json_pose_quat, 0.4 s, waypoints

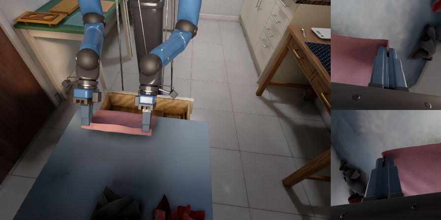R 538 -118 195, 66 0 -75, -75 -1 -66, 2. L 537 103 196, 66 0 -76, 76 1 66, 2. Base. Camera 892 199 727, -65 -5 -76, -11 99 3
{"right": {"position": [0.538, -0.118, 0.195], "rotation": [0.247, -0.665, 0.660, -0.249], "gripper": 0.002}, "left": {"position": [0.537, 0.103, 0.196], "rotation": [0.247, 0.659, 0.665, 0.248], "gripper": 0.002}, "base": [0.000, 0.000, 0.000]}

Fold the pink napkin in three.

{"right": {"position": [0.571, -0.117, 0.173], "rotation": [0.268, -0.656, 0.653, -0.267], "gripper": 0.003}, "left": {"position": [0.570, 0.103, 0.173], "rotation": [0.268, 0.651, 0.657, 0.269], "gripper": 0.003}}
